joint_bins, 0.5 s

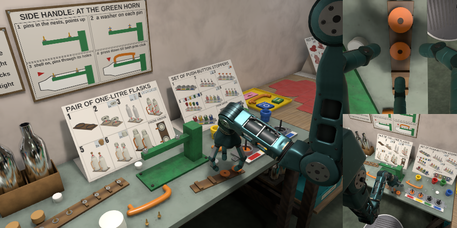R joints 0 -10 119 -30 -82 -133, 361 -55 798, 1 0 -100, -64 77 0, 63, tips 0 -40 152, 34 20 152, -35 20 153. Torso joints 684. Base. Camera -47 627 1391, 63 -64 -44, -73 -68 -5

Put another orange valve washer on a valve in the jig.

129 126 113 127 143 136 94 128 132 128 125 126 128 132 125 128 128 128 128 128
